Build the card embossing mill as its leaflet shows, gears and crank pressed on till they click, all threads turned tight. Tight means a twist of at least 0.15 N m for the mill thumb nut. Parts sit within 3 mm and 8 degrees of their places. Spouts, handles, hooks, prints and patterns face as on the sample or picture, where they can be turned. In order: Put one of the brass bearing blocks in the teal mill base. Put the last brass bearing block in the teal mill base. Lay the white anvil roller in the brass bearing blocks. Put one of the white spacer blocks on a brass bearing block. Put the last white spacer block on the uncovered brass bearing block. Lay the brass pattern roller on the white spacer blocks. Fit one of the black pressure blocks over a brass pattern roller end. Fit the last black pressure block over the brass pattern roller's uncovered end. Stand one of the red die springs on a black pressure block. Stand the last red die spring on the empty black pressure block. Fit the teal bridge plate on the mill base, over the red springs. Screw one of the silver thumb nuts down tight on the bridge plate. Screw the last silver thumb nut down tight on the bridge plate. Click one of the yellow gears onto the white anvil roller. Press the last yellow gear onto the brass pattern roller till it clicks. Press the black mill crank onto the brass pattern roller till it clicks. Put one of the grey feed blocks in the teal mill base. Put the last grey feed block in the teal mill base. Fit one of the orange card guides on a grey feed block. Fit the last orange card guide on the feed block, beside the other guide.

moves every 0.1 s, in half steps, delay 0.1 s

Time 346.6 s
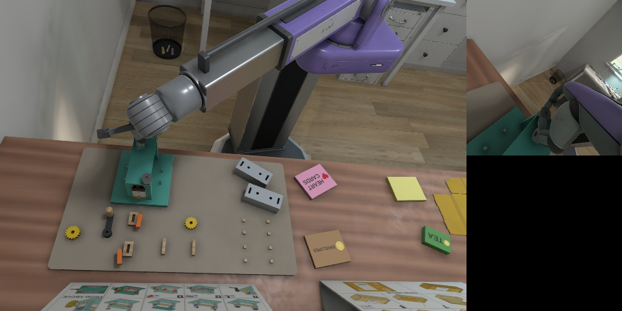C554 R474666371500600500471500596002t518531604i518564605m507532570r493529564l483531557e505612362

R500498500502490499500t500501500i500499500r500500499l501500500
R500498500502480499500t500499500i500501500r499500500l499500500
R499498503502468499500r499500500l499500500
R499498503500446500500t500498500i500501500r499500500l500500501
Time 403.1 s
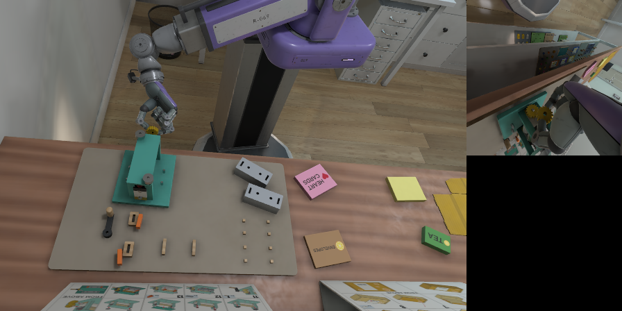C554 R481675381475529408586551493006t518528605i518566605m507532569r492529564l483531556e493634434

R502498499500500500500t501505497i501495498
R502498499t500505497
R501498497
R499498494496502500500
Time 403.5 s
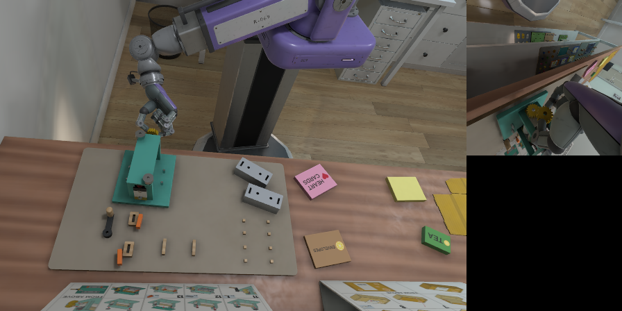C554 R480675380475530408586550493006t518528604i518567605m507532569r492529564l483531556e493634434

R500498491494504501500
R501498488
R503498488
R501500488
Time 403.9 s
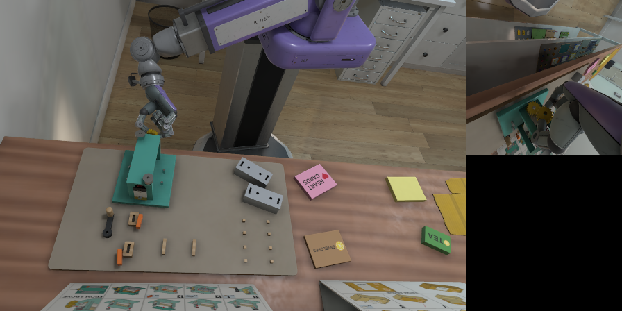C554 R480675379474527407586551490006t518528604i518567605m507532569r492529564l483531556e494635433

R499500489
R499500489
R501498488
R501498488
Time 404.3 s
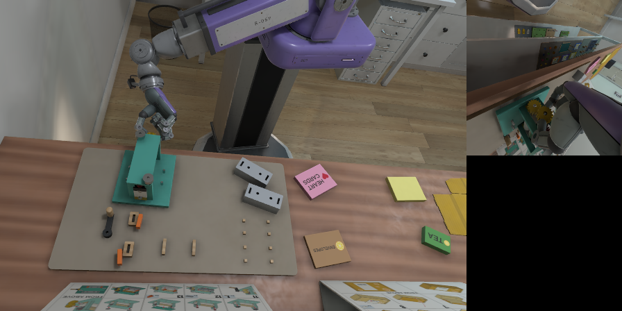C554 R480675377474527407586550490006t518528604i518567605m507532569r492529564l483531556e493635431

R501498488
R501500488
R501500488
R500498491
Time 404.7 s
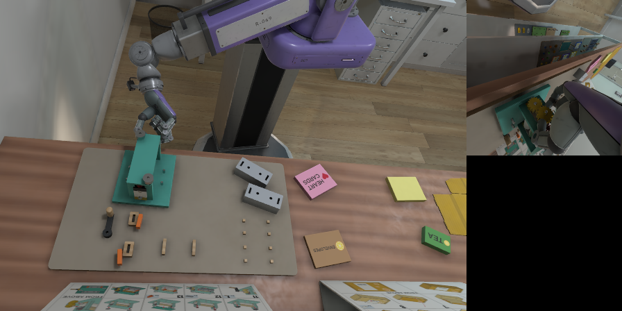C554 R480675374474527407586551490006t518528604i518567605m507532569r492529564l483531556e493635429

R501498493
R501500493
R501500493
R501500493
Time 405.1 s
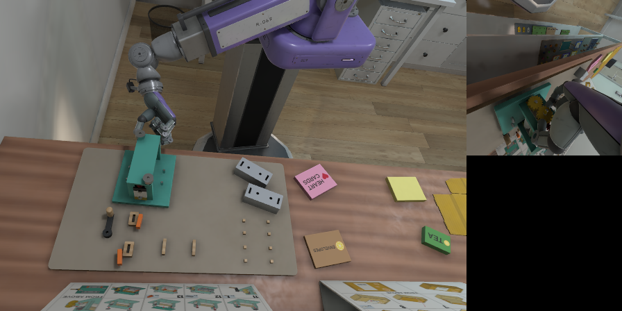C554 R480675373474527407586551490006t518528604i518567605m507532569r492529564l483531556e493635428

R501498493
R500498491t500506497i501492497
Rt500508497i501491497
R502500499t500509496i501490496
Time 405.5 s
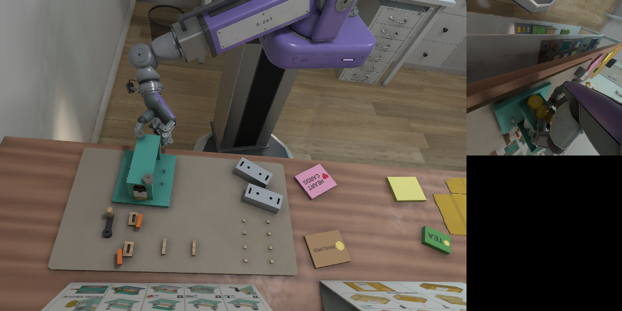C554 R480675372474527407586550491006t518528604i518566604m507532569r492529564l483531556e493635427

Rt500510496
Ri502490496
R499498498
hold
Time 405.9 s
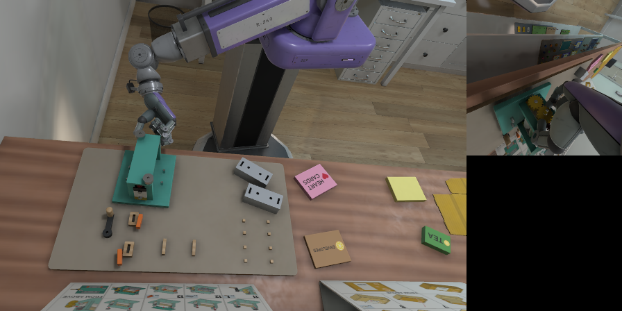C554 R480675372474527407586550490006t518528604i518566605m507532569r492529564l483531556e493635428

hold
Rt500511495i501489496
R501500502i502488495
hold
R502498504t501510495i502490496
Rt501506497i501494498
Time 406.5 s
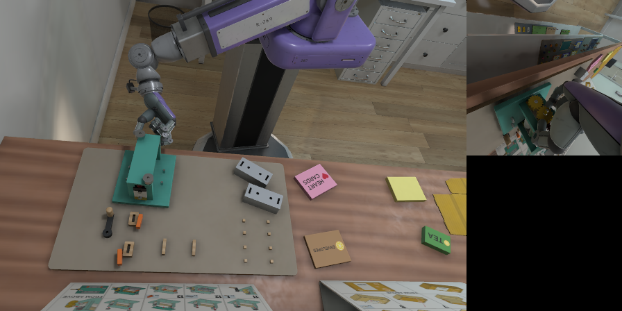C554 R480675372474527407586550490006t517528604i518566605m507532569r492529564l483531556e493635428

Rt500505497i500495498
hold
hold
Rt500502499i501497499r500500499
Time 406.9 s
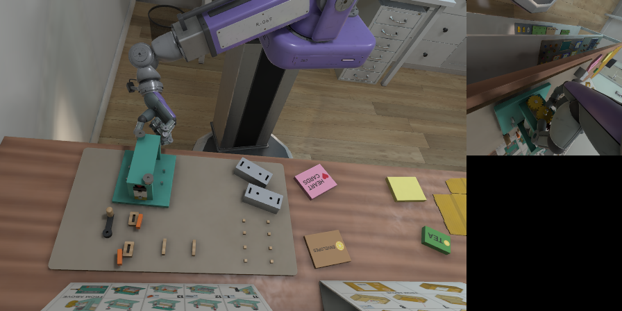C554 R480675373474527407586551490006t518528604i518567605m507532569r492529564l483531556e493635428

Rt501500500i501500500r500501500
Rt500499500r499500500
Rt500499500i500501500r500500499
Rt500499500r500500499
Rt500498500i500501500
Rt499494501i499505500m500500501r500500501l500500501
Rt498492501i498509499m500501508r499501504l500500502
Rt499494501i499507500m500501511r499501506l500500508
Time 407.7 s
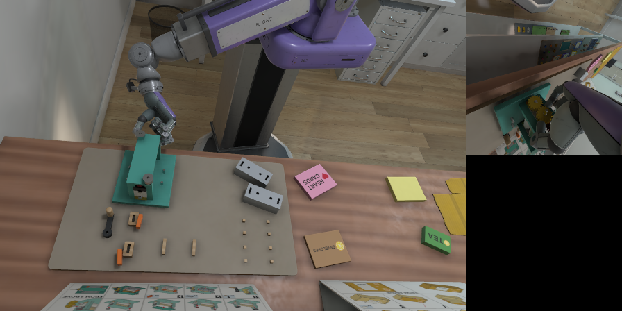C554 R480675373474527407586551490016t517522605i517573605m507532571r492529566l482531557e493635428

Rt499498500i499504500m500502511l500500508
Rm500503509r500500507l500501509
Rm500503507r500500505
R502498513r500500505l500502505
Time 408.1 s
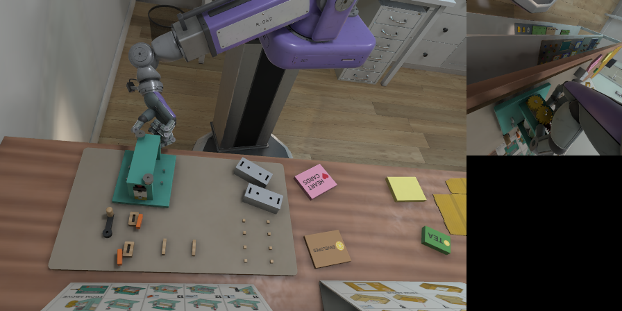C554 R480675373474527407586551490021t516520606i516577605m507535584r492530574l482531566e493635428

R504496536r500501503l500501502
R505474547r500501502l500501502
R504436540m500500501l500501502
R500414518503492512500
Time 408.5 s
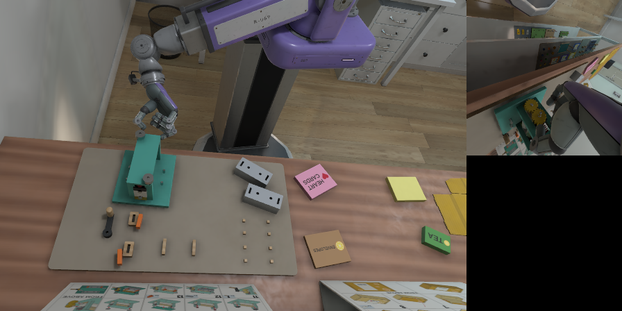C554 R481669381474527407586551490021t516520605i516577605m507536586r491531578l482532569e494630435

R493418490508478530500
R488436470509468542500
R486458462512462548500
R486472462513462549500
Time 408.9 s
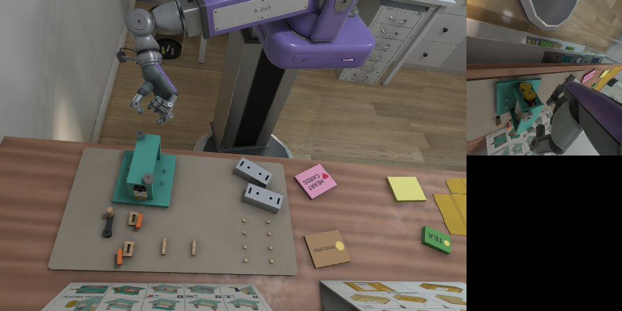C554 R479656377486528405570571510021t516520605i516577605m507536587r491531578l482533570e493614428

R488476461513460551500
R488478461513460549500
R487480460514458549500
R485484460515458546500
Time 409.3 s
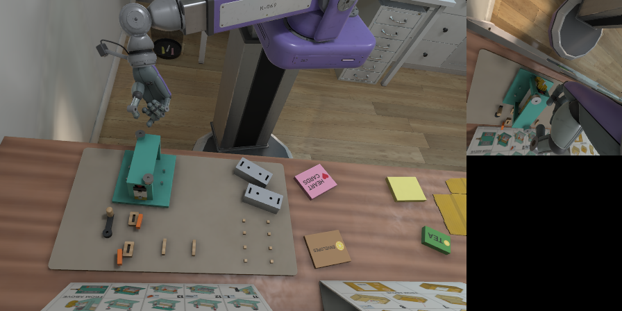C554 R477652369503535406534588534021t516520605i516577605m507536587r491531578l482533570e492606417

R486484458517458545500
R486488458518458542500
R485488456520456541500
R485492456522454541500
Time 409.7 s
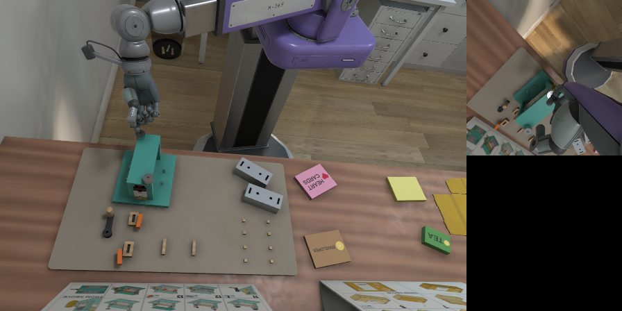C554 R474650361518550416493586550021t516520605i516577605m507536587r491531578l482533570e492599403

R486494453524452540500
R488500452526454536500
R488502452527454534500
R488506452526452532500
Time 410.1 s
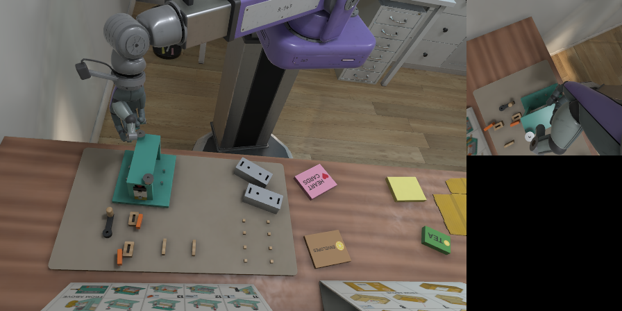C554 R472650353527568432458572555021t516520605i516577605m507536587r491531578l482533570e493596391

R488510452528452531500
R489514450532452529500
R489516450534452528500
R489520450533452526500
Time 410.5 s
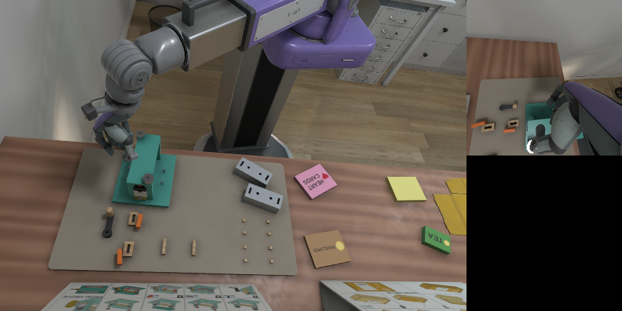C554 R469654343530588464423545546021t516520605i516577605m507536587r491531578l482533570e495597369

R490524452534452526500
R492530451536454525500
R492534451537454522500
R492536451539454521500
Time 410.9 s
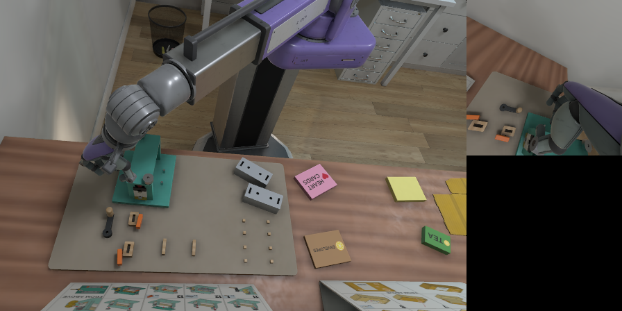C554 R466660333521598497405521524021t516520605i516577605m507536587r491531578l482533570e499603351

R493540452541454520500
R495544452543456519500
R493548452544456519500
R494546454542458518500
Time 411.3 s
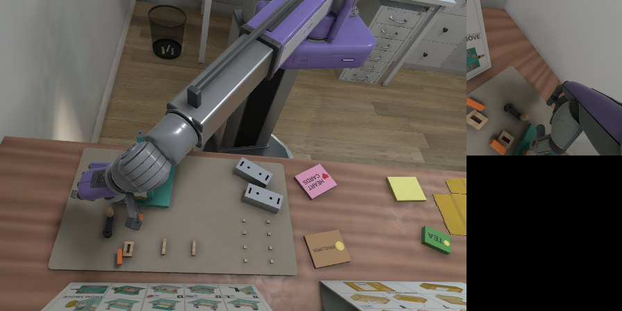C554 R464668326505596527400506500021t516520605i516577605m507536587r491531578l482533570e503612338

R495546458539460517500
R498544468530468512500
R498544481520480508500
R499534494509490505500
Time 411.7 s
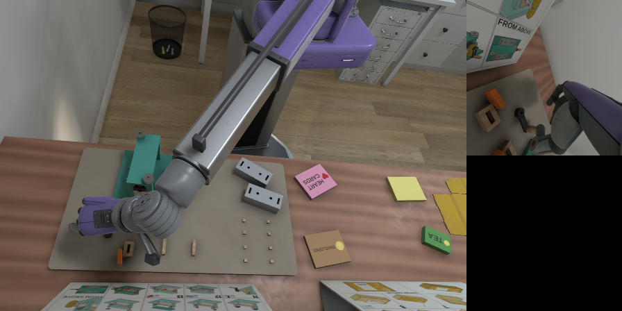C554 R462679318485585551404499474021t516520605i516577605m507536587r491531578l482533570e508629324

R500516500
hold
hold
R504512503t500501500i500498500
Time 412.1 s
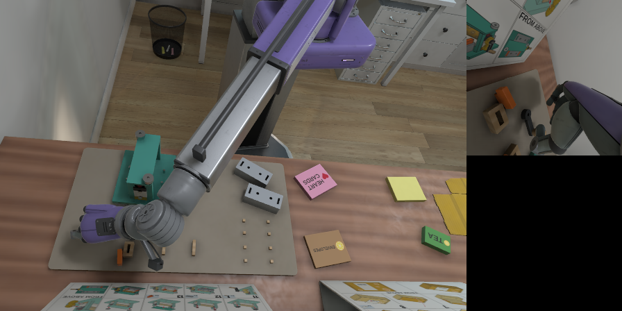C554 R462681318484584552404498472021t516520605i516577605m507536587r491531578l482533570e508631324

R504528505497498499500t501504499i501495500
R504534505i501495498m500500499r500500499l501500500
R502534504t500500499i500499500m500501500r499500500l500500501
R501530502t500501499i500499500r499500500
